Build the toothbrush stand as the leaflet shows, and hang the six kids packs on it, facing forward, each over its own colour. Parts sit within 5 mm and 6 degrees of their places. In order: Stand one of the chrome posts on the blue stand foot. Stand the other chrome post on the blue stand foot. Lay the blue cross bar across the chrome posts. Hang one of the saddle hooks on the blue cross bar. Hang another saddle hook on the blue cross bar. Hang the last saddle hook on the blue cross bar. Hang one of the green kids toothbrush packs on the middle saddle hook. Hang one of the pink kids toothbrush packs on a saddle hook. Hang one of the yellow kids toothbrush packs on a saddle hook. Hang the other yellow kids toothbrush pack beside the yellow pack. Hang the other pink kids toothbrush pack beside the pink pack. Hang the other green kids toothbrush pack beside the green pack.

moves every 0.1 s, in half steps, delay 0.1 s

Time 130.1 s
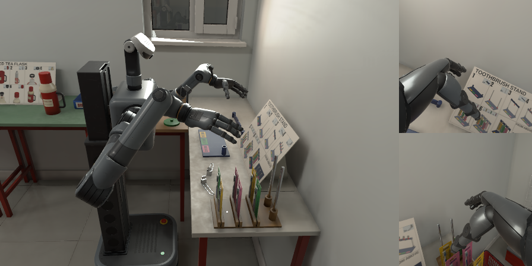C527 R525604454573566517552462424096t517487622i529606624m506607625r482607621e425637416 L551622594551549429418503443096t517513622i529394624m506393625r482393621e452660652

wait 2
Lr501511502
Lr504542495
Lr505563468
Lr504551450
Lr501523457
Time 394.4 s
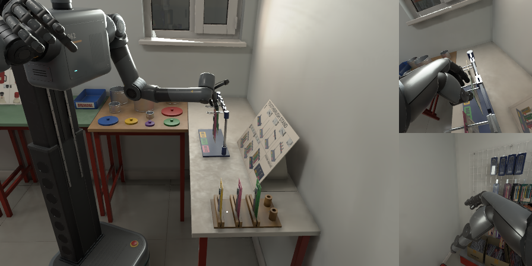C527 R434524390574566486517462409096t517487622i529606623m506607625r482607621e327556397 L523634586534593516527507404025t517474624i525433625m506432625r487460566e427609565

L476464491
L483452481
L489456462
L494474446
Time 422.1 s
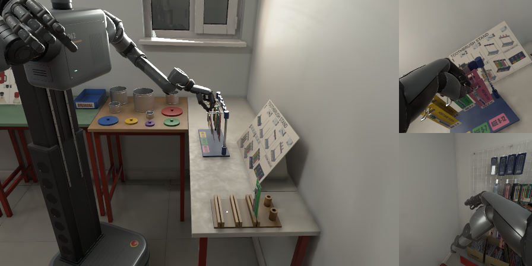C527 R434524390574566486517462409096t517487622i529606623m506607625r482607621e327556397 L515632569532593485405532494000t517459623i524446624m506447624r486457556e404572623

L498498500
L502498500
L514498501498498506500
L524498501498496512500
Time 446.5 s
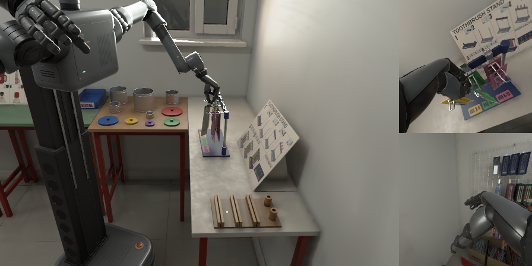C527 R442524388574566486517462409096t517487622i529606623m506607625r482607621e335556394 L517630589492598482401490489000t516457622i524448624m506450624r487459561e432525625

Lt502490497i499507498m500504498
Lt502489496m500505497
Lt502493498i500505498m500503499r500500497
Lt501501500i500502499m500500501
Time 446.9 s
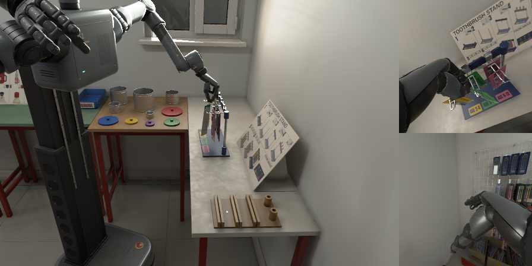C527 R442524387574566486517462409096t517487622i529606623m506607625r482607621e335556394 L516628589492598483401490489000t516457622i524448625m506450623r487459561e430526625

Li500501500r500499498e490514506
Lr500500501e473534513
Lm500500499r500500502e465550515
L498500502i500502499e461562513
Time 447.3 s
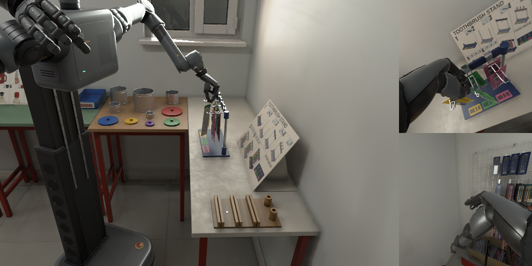C527 R442524387574566486517462409096t517487622i529606623m506607625r482607621e335556394 L517628589492598482401490489000t517459623i524448625m506450624r487458559e428529626

L498500502m500501499r500500501e460570508
Lm500501500r500500501e462578503
L500500498e462582497
L500500498500500502500e464588489
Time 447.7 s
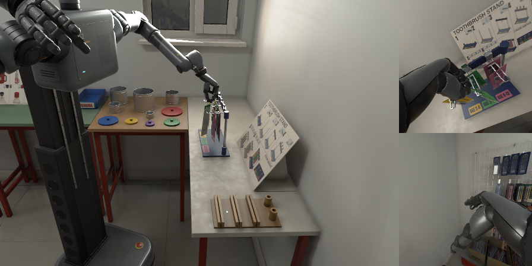C527 R442524388574566486517462409096t517487622i529606623m506607625r482607621e335556394 L516628589492598483401490489000t517459623i524448625m506450624r487459561e419544628

L498502498e467592481
Le469592473
Lt501498500e473590465
L500500498e478590457
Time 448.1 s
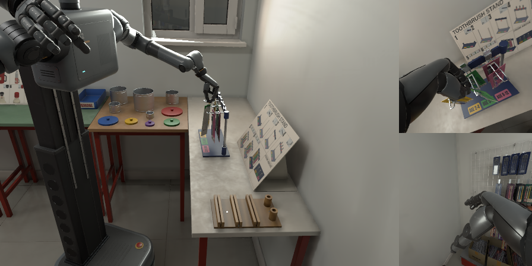C527 R442524387574566486517462409096t517487622i529606623m506607625r482607621e335556394 L516628589492598483401490488000t517459623i524448625m506450624r487459561e412564624

L500500498500500500500e482588449
L500500498i500502499e488586442
Le494578438
Le498554454
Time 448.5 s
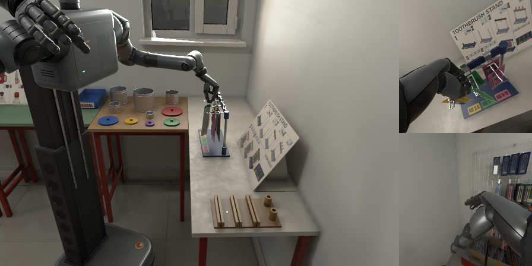C527 R442524387574566486517462409096t517487622i529606623m506607625r482607621e335556394 L517628589492598482401490488000t517459623i524448625m506450624r487459561e408583613

L500500500
hold
hold
L496494498498486498500t500499500i500501500m500499500r500500501
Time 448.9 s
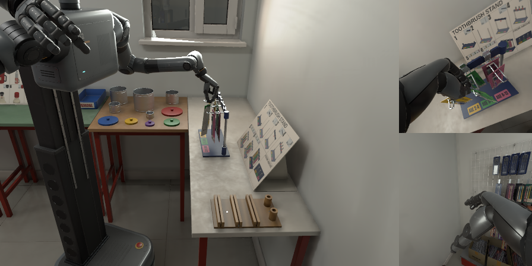C527 R442524387574566486517462409096t517487622i529606623m506607625r482607621e335556394 L517628589492598483401490488000t517459623i524448624m506450624r487459561e408590607

L490488496496470496500t500506500i501494500m500492500r500501503
L486492493496458494500t500512500i501487501m500486500r500501505
L484498493496450492500t500514500i501486500m500485500
L484500493496448492500m500490501r500500503
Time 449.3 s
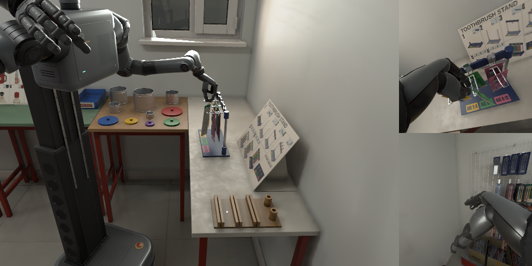C527 R442524388574566486517462409096t517487622i529606623m506607625r482607621e335556394 L515627588498598480405492469005t517464623i524442625m506443624r487459564e404593603

L486502493496448492500
L486502491498448490500
L486502491500448490500
L484500491500448490500
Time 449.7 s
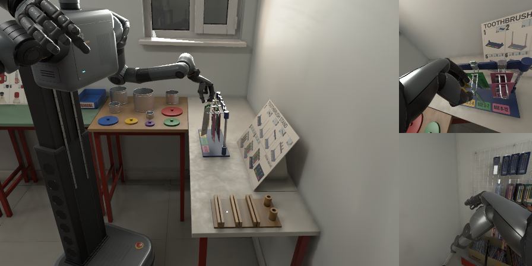C527 R442524387574566486517462409096t517487622i529606623m506607625r482607621e335556394 L512627587514597479424496435025t517474623i525433625m506433625r487459567e399600592

L484500491500448490500
L486502489502448490500
L486502489504448492500e511514466
L486502491504448492500e517508485
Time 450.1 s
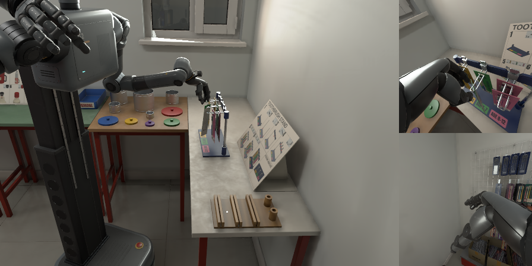C527 R442524387574566486517462409096t517487622i529606623m506607625r482607621e335556394 L509627585528595487456501410025t517474623i525432625m506433625r487459567e398606579

L488502494504450490500e522508491
L488502494504454492500e526506493
L490500494504460494500e527508485
L492500494504472496500
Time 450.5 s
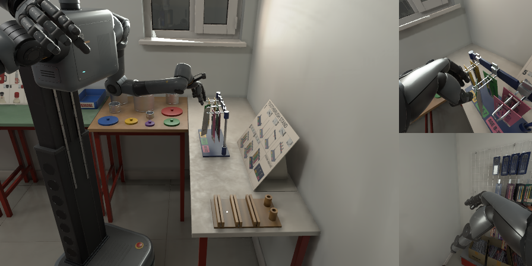C527 R442524387574566486517462409096t517487622i529606623m506607625r482607621e335556394 L507627584536593502492505400025t517474623i525432625m506433625r487459567e402608576

L496500496502484498500
L498500498502492500500
L500500500
hold
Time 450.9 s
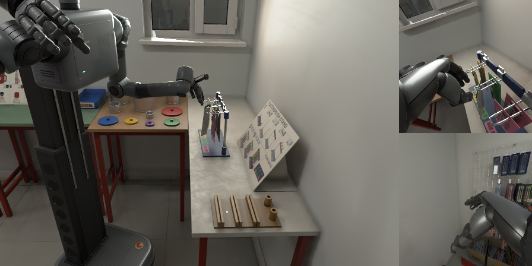C527 R442524387574566486517462409096t517487622i529606623m506607625r482607621e335556394 L506627583537592509507507401025t517474623i525432625m506433625r487459567e405609573

hold
L502518506500496500500
L504534508500492500500e504498508
L504536506e504498512
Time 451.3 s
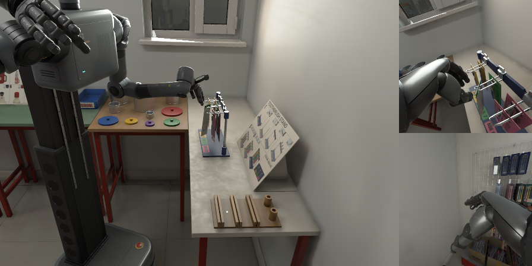C527 R442524387574566486517462409096t517487622i529606623m506607625r482607621e335556394 L506629584537592510509507401025t517474623i525432625m506433625r487459567e405609572

L504532504498498500500e500498506
L504520502498496500500e506498504
L506506500500494500500e514498509
L508500500
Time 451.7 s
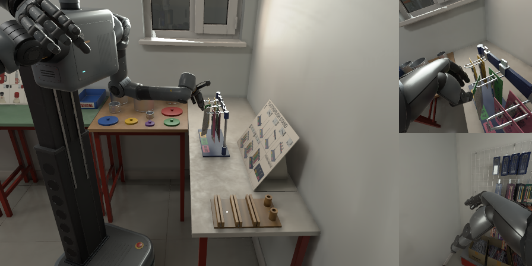C527 R442524388574566486517462409096t517487622i529606623m506607625r482607621e335556394 L507635585537592511513506401025t517474623i525432625m506433625r487459567e406609574

L510498500500496500500
L510498500500494500500
L510500500500494500500
L510500500500492500500
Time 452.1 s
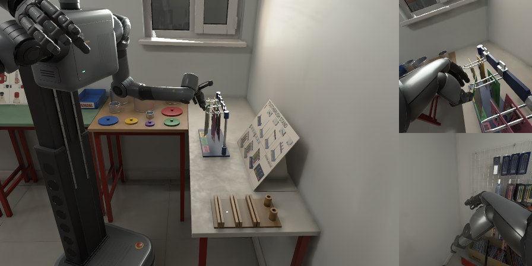C527 R442524387574566486517462409096t517487622i529606623m506607625r482607621e335556394 L509635585536593512516506402025t517474623i525432625m506433625r487459567e410609574

L510498500500488500500
L510498500500486500500
L512500498500488500500
L512500498500492500500
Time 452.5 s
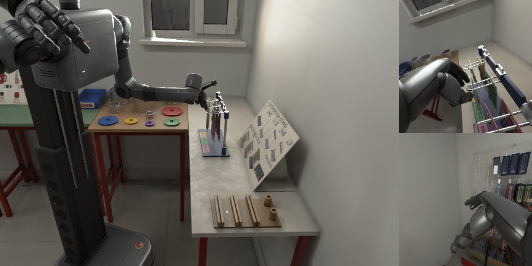C527 R442524387574566486517462409096t517487622i529606623m506607625r482607621e335556394 L511635585535593515524506403025t517474623i525432625m506433625r487459567e414610571

L512500498500494500500
L514500499
L512498500
L508498500
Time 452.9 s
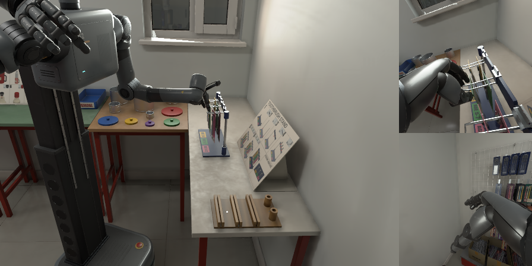C527 R442524387574566486517462409096t517487622i529606623m506607625r482607621e335556394 L514635584534593516529506404025t517474623i525432625m506433625r487459567e419610569

hold
hold
hold
hold
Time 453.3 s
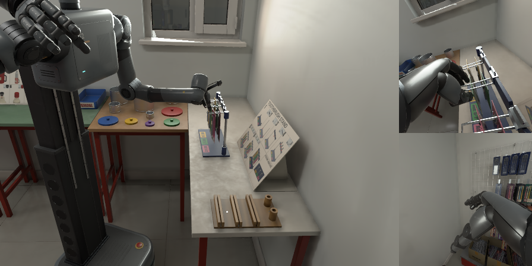C527 R442524387574566486517462409096t517487622i529606623m506607625r482607621e335556394 L515635584534593516529506404025t517474623i525432625m506433625r487459567e420610569

L502500500
L504500500
L504500500
L504500500
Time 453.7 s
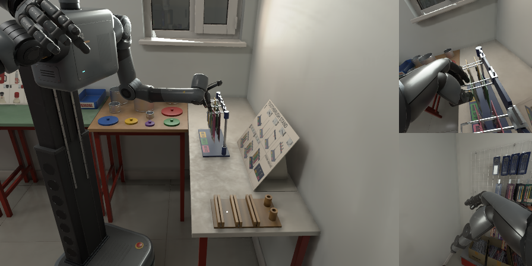C527 R442524387574566486517462409096t517487622i529606623m506607625r482607621e335556394 L515635584534593516529506404025t517474623i525432625m506433625r487459567e420610569

hold
hold
hold
hold
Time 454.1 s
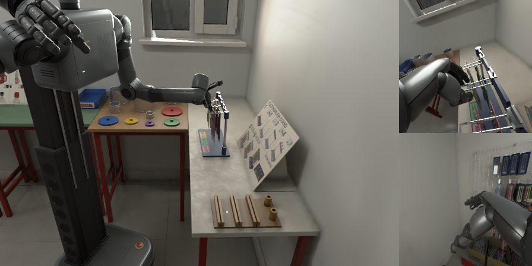C527 R442524387574566486517462409096t517487622i529606623m506607625r482607621e335556394 L516635584534593516529506404025t517474623i525432625m506433625r487459567e420610569

hold
L490494500500502500500
L482486497
L484474491
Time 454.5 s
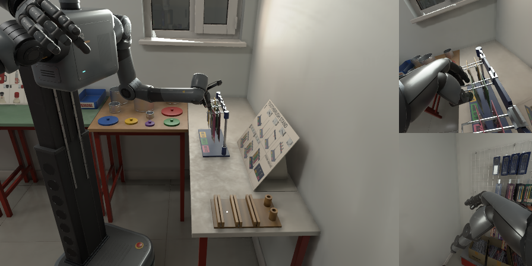C527 R442524387574566486517462409096t517487622i529606623m506607625r482607621e335556394 L514634584534593516528506404025t517474623i525432625m506433625r487459567e420610569

L493468484
L501478466500502500500e512502494
L508490448500504500500
L512498440502504500500
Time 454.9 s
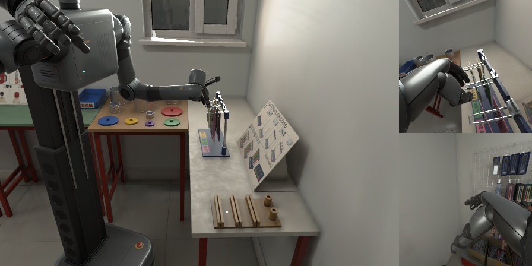C527 R442524388574566486517462409096t517487622i529606623m506607625r482607621e335556394 L513629579535593516527506404025t517474623i525432625m506433625r487459567e420610569

L512502438
L508502448500502500500
L505500462
L503500480
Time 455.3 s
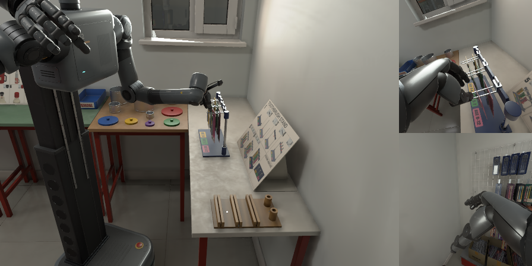C527 R442524387574566486517462409096t517487622i529606623m506607625r482607621e335556394 L515629567535592516525507403025t517474623i525432625m506433625r487459567e423611563

L502500496500502500500
hold
hold
L500516500
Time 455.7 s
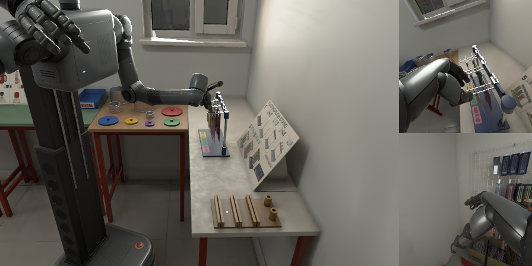C527 R442524388574566486517462409096t517487622i529606623m506607625r482607621e335556394 L516629565535592515524507403025t517474623i525432625m506433625r487459567e424611562

L500530500
L502530500498500500500
L504522502
L506512502
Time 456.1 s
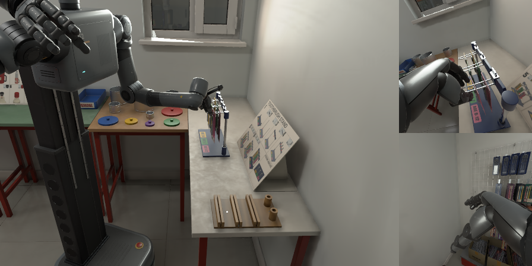C527 R442524387574566486517462409096t517487622i529606623m506607625r482607621e335556394 L516634565535593515524506403025t517474623i525432625m506433625r487459567e423611562

L506502500
L506498500
hold
L502500500
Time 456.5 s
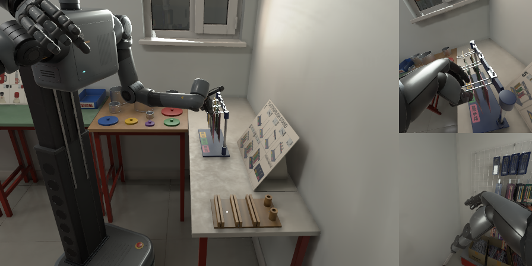C527 R442524387574566486517462409096t517487622i529606623m506607625r482607621e335556394 L517635565535593515524506403025t517474623i525432625m506433625r487459567e424611561

hold
hold
hold
hold
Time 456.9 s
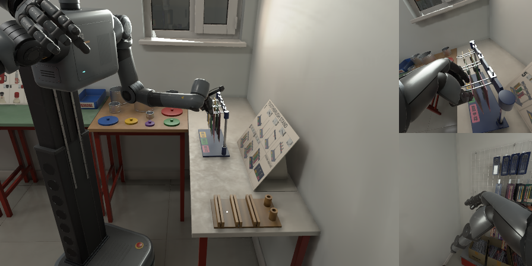C527 R442524387574566486517462409096t517487622i529606623m506607625r482607621e335556394 L518635565535593515524506403025t517474623i525432625m506433625r487459567e424611561

L492486500e500498508
L484474501500498500500
L484468509500496500500
L487468524500496502500
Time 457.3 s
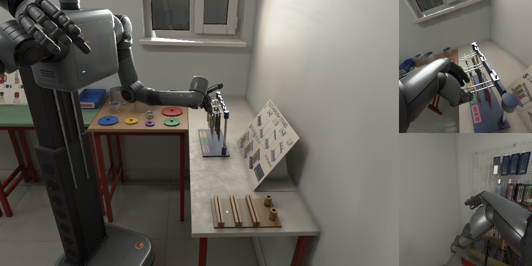C527 R442524387574566486517462409096t517487622i529606623m506607625r482607621e335556394 L515632565535593515525506403025t517474623i525432625m506433625r487459567e423611562

L492478552500496502500
L493494580
L490500598500498500500
L490500606500498498500e474492549
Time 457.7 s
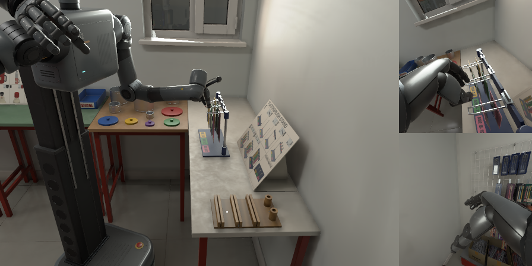C527 R442524387574566486517462409096t517487622i529606623m506607625r482607621e335556394 L513628579534593516527506404025t517474623i525432625m506433625r487459567e421610566

L490502602e476490549
L490502594500498500500e480490541
L491506572
L494510550
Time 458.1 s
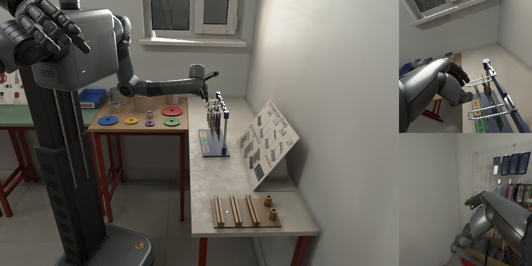C527 R442524388574566486517462409096t517487622i529606623m506607625r482607621e335556394 L511629600534593516529506404025t517474623i525432625m506433625r487459567e416609576

L497508526
hold
hold
hold
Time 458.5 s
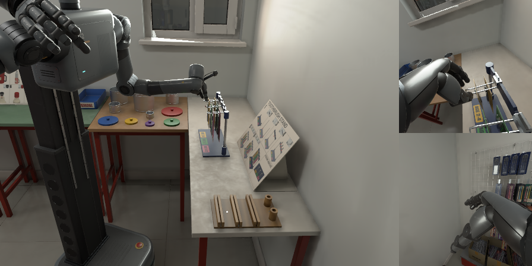C527 R442524387574566486517462409096t517487622i529606623m506607625r482607621e335556394 L511630605534593516529506404025t517474623i525432625m506433625r487459567e414608578

L502516498502498500500
L504532496
L506526496
L508514498
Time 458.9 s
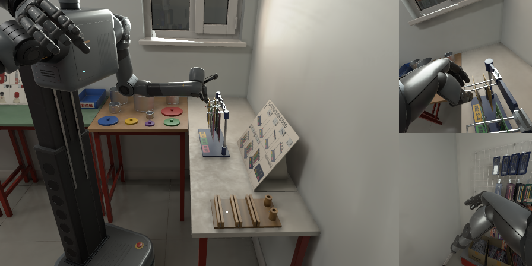C527 R442524387574566486517462409096t517487622i529606623m506607625r482607621e335556394 L511634604533593517530507405025t517474623i525432625m506433625r487459567e414608578

L508504500
L506500500
L506498500
L508498500
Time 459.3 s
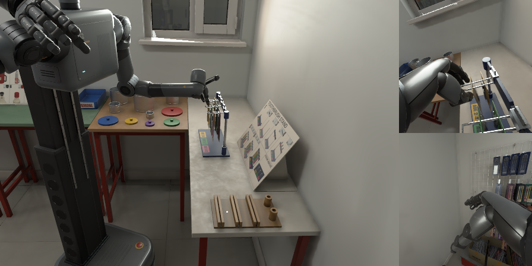C527 R442524387574566486517462409096t517487622i529606623m506607625r482607621e335556394 L513635604534593517529507405025t517474623i525432625m506433625r487459567e416608577

hold
hold
hold
hold
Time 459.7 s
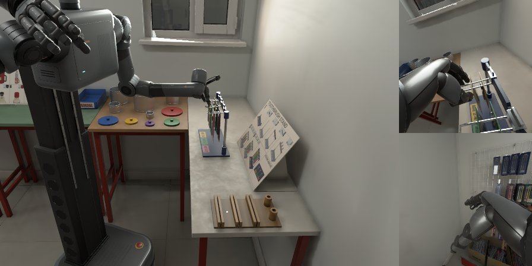C527 R442524387574566486517462409096t517487622i529606623m506607625r482607621e335556394 L514635604534593517529507405025t517474623i525432625m506433625r487459567e417608577

hold
L488492500t500506501i501494500m500494500
L478482499t500508500i501492500m500492499
L474464499502508500500t500507500m500493500
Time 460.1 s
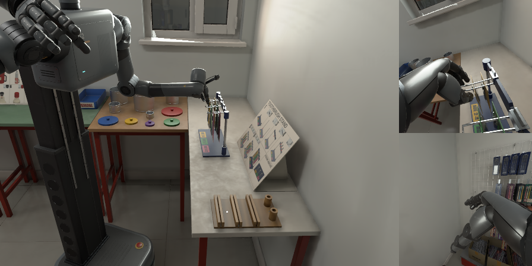C527 R442524387574566486517462409096t517487622i529606623m506607625r482607621e335556394 L512634604534593517529507405031t517477624i526429625m506429625r487459567e416608577

L474450503502518502500e469490527
L474452507502530504500e456484540
L474460511502542508500e442478546
L473464513504546508500e434470546
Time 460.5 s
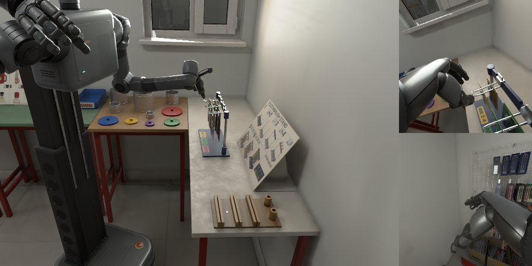C527 R442524387574566486517462409096t517487622i529606623m506607625r482607621e335556394 L506624605534593513512509401041t517482623i526425625m506424625r487459567e408606582

L473466513504548506500e432464545
L474470511504548506500e430458543
L474470511506548506500e430454541
L473468513508548504500e431446537
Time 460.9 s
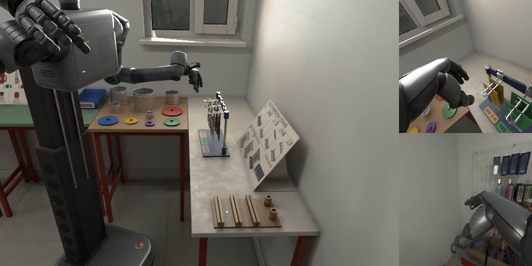C527 R442524387574566486517462409096t517487622i529606623m506607625r482607621e335556394 L500617607532594504476513404041t517482623i526425625m506424625r487459567e394599592

L473468513506548504500e433444533
L478472509506542504500e441446526
L482476507504534502500e453452520
L488484506502524500500
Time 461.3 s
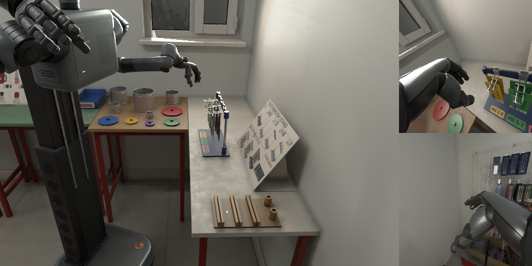C527 R442524388574566486517462409096t517487622i529606623m506607625r482607621e335556394 L495610609530595499445517418041t517482623i526425625m506424625r487459567e379587599

L494490504502514500500
L498496502502506500500
hold
L500500500
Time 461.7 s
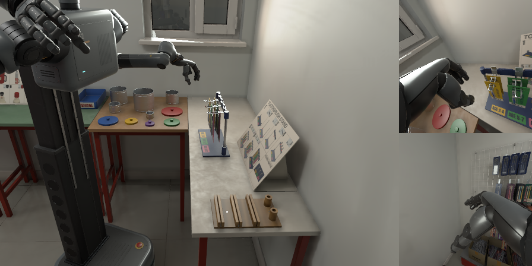C527 R442524387574566486517462409096t517487622i529606623m506607625r482607621e335556394 L493608610530595498437518424041t517482623i526424625m506424625r487459567e375582601

hold
hold
hold
hold
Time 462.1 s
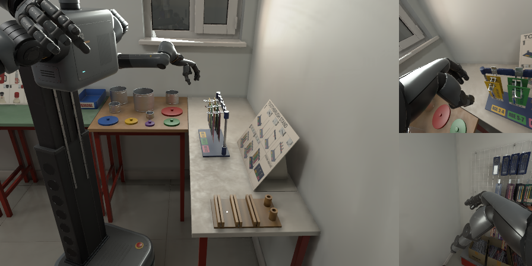C527 R442524387574566486517462409096t517487622i529606623m506607625r482607621e335556394 L493608610530595498437518424041t517482623i526425625m506424625r487459567e374582601

hold
hold
hold
hold
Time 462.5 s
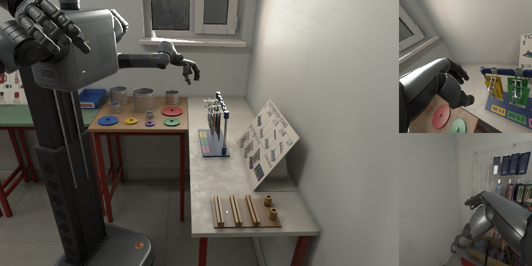C527 R442524387574566486517462409096t517487622i529606623m506607625r482607621e335556394 L493608610530595498437518424041t517482623i526425625m506424625r487459567e374582601

done
